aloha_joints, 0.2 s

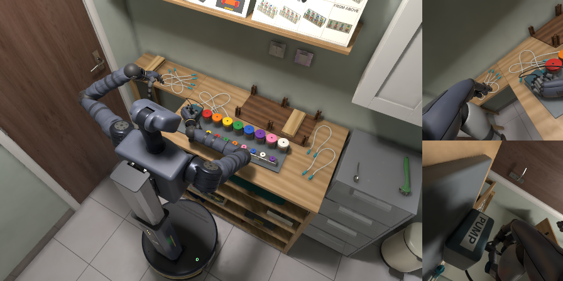R joints 54 10 -89 101 -26 -51 0, 536 160 955, 99 4 -16, -4 100 2, 0, tips 17 36 105, 19 57 108, 7 45 63, -10 43 56, -22 42 50. L joints 74 76 -39 131 81 -97 49, 418 308 1150, 0 0 -100, -100 0 0, 96, tips 15 12 123, 21 -106 124, 4 -106 125, -13 -107 122, -28 -104 102. Torso joints 697. Base. Camera -376 -529 2204, 49 31 -81, 50 -87 -3
[1.293, 1.329, -0.673, 2.286, 1.418, -1.688, 0.856, 1.00, 0.015, 0.012, 0.123, 0.021, -0.106, 0.124, 0.004, -0.106, 0.125, -0.013, -0.107, 0.122, -0.028, -0.104, 0.102, 0.944, 0.176, -1.554, 1.758, -0.453, -0.886, -0.008, 0.00, 0.017, 0.036, 0.105, 0.019, 0.057, 0.108, 0.007, 0.045, 0.063, -0.010, 0.043, 0.056, -0.022, 0.042, 0.050, 0.697, 0.000, 0.000, 0.000]

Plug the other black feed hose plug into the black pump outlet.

[1.294, 1.323, -0.676, 2.277, 1.415, -1.691, 0.851, 1.00, 0.015, 0.012, 0.123, 0.021, -0.106, 0.124, 0.004, -0.106, 0.125, -0.013, -0.107, 0.122, -0.028, -0.104, 0.102, 0.941, 0.178, -1.570, 1.732, -0.469, -0.871, 0.021, 0.00, 0.022, 0.059, 0.090, 0.025, 0.033, 0.088, 0.007, 0.045, 0.063, -0.010, 0.043, 0.056, -0.022, 0.042, 0.050, 0.696, 0.000, 0.000, -0.001]
